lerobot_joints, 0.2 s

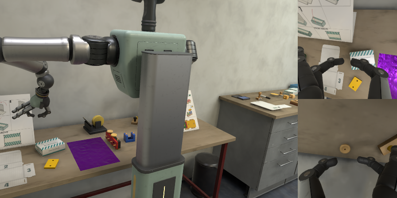R joints 66 35 -83 36 -63 -1 -19, 655 -414 57, 13 8 -99, -28 96 4, 45, tips 0 -33 129, 23 102 129, 0 30 131, -23 101 130. L joints 99 86 -121 129 -60 -37 -143, 423 440 195, 38 20 -90, 7 -98 -19, 14, tips 0 17 129, 23 -103 129, 0 -15 131, -23 -103 129. Torso joints 867. Base. Camera -857 526 669, 82 -50 -28, -50 -86 7
{"right_j1.pos": 66.1, "right_j2.pos": 35.3, "right_j3.pos": -82.6, "right_j4.pos": 35.9, "right_j5.pos": -62.6, "right_j6.pos": -0.9, "right_j7.pos": -18.5, "right_grip.pos": 36, "right_thumb_x.pos": 0.0, "right_thumb_y.pos": -32.5, "right_thumb_z.pos": 128.9, "right_index_x.pos": 23.0, "right_index_y.pos": 102.3, "right_index_z.pos": 129.1, "right_middle_x.pos": 0.0, "right_middle_y.pos": 30.4, "right_middle_z.pos": 130.8, "right_ring_x.pos": -23.0, "right_ring_y.pos": 101.3, "right_ring_z.pos": 130.4, "left_j1.pos": 98.8, "left_j2.pos": 86.2, "left_j3.pos": -121.2, "left_j4.pos": 128.8, "left_j5.pos": -60.4, "left_j6.pos": -36.6, "left_j7.pos": -143.0, "left_grip.pos": 11, "left_thumb_x.pos": 0.0, "left_thumb_y.pos": 16.5, "left_thumb_z.pos": 129.1, "left_index_x.pos": 23.0, "left_index_y.pos": -102.6, "left_index_z.pos": 129.0, "left_middle_x.pos": 0.0, "left_middle_y.pos": -15.0, "left_middle_z.pos": 130.7, "left_ring_x.pos": -23.0, "left_ring_y.pos": -102.9, "left_ring_z.pos": 128.8, "t1.pos": 867.1, "forward.pos": 0.0, "left.pos": 0.0, "turn_left.pos": 0.0}

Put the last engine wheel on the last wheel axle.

{"right_j1.pos": 65.8, "right_j2.pos": 33.3, "right_j3.pos": -83.5, "right_j4.pos": 31.9, "right_j5.pos": -61.7, "right_j6.pos": 0.6, "right_j7.pos": -20.0, "right_grip.pos": 36, "right_thumb_x.pos": 0.0, "right_thumb_y.pos": -33.0, "right_thumb_z.pos": 129.5, "right_index_x.pos": 23.0, "right_index_y.pos": 102.4, "right_index_z.pos": 129.0, "right_middle_x.pos": 0.0, "right_middle_y.pos": 30.7, "right_middle_z.pos": 130.9, "right_ring_x.pos": -23.0, "right_ring_y.pos": 102.8, "right_ring_z.pos": 128.9, "left_j1.pos": 98.8, "left_j2.pos": 86.2, "left_j3.pos": -121.2, "left_j4.pos": 128.8, "left_j5.pos": -60.4, "left_j6.pos": -36.6, "left_j7.pos": -143.0, "left_grip.pos": 11, "left_thumb_x.pos": 0.0, "left_thumb_y.pos": 17.0, "left_thumb_z.pos": 128.8, "left_index_x.pos": 23.0, "left_index_y.pos": -103.0, "left_index_z.pos": 128.6, "left_middle_x.pos": 0.0, "left_middle_y.pos": -15.1, "left_middle_z.pos": 131.2, "left_ring_x.pos": -23.0, "left_ring_y.pos": -103.3, "left_ring_z.pos": 129.1, "t1.pos": 867.0, "forward.pos": 0.1, "left.pos": 0.0, "turn_left.pos": 0.0}
